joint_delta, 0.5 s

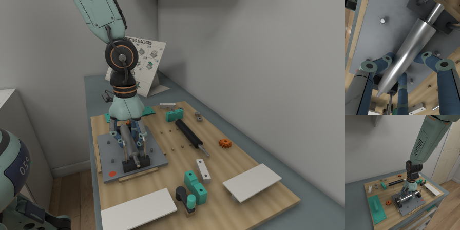R joints 8 27 126 1 22 -9, 383 -53 900, 0 -1 -100, 100 0 0, 38, tips 0 -24 152, 25 15 147, -25 15 147. Torso joints 313. Base. Camera 308 -504 1237, 37 79 -49, 91 -41 3

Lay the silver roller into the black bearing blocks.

R500500500500499500505t500497500i503502500m497502500 B500500500
